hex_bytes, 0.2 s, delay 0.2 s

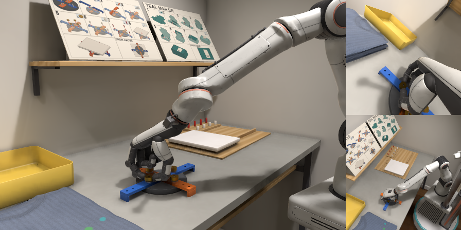R -68 335 779, 0 100 -1, -87 0 49, 7, tips 19 46 155, 29 86 156, 9 63 99, -14 59 88, -31 58 80. Base. Camera 358, 0 18 98, 100 0 0

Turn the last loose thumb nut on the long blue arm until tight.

800800800800800800E637F677481A7F9886819800800800800800800800800800800800800
